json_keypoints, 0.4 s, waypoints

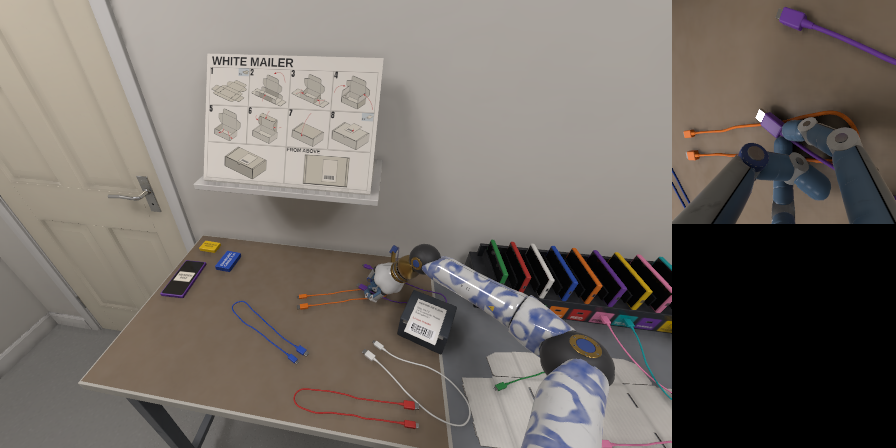R 656 172 17, 27 51 -82, -38 -72 -58, 15, tips 0 29 102, 8 2 144, -9 4 145. Base. Camera 26 166 724, 79 13 -60, 17 -99 0
{"arm": {"points": [623.3, 110.5, 115.2, 662.4, 184.6, 27.4, 648.9, 159.1, 7.0], "thumb": [0.0, 28.6, 102.4], "index": [7.9, 2.5, 143.6], "middle": [-9.2, 4.3, 144.6]}, "base": [0.0, 0.0, 0.000]}

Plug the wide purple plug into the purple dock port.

{"arm": {"points": [623.0, 110.5, 123.6, 659.1, 179.0, 31.4, 651.5, 164.6, 19.9], "thumb": [0.0, 27.7, 100.5], "index": [2.6, 2.1, 141.3], "middle": [-3.6, 3.9, 142.4]}, "base": [0.1, 0.0, 0.000]}
